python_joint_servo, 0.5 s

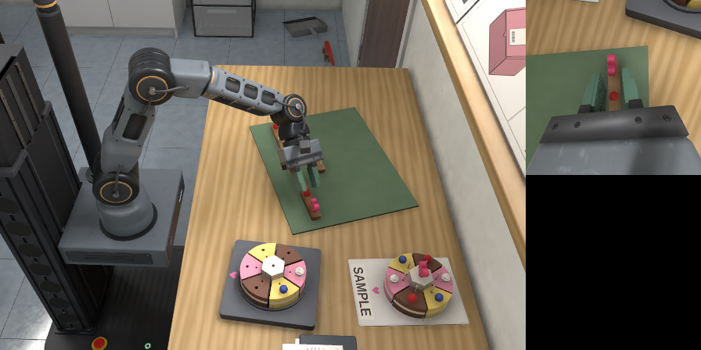R joints -13 18 102 -53 62 -73, 544 -21 80, 29 -65 -70, -91 -41 -1, 27. Torso joints 283. Base. Camera 467 -886 1002, -3 70 -72, 100 4 0
arm.servo_j([-0.232, 0.318, 1.789, -0.917, 1.074, -1.278])
arm.gripper.move(0.027)
torso.move(0.283)
base.move(0.000, 0.000, 0.000)

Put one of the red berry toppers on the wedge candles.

arm.servo_j([-0.261, 0.333, 1.779, -0.912, 1.066, -1.274])
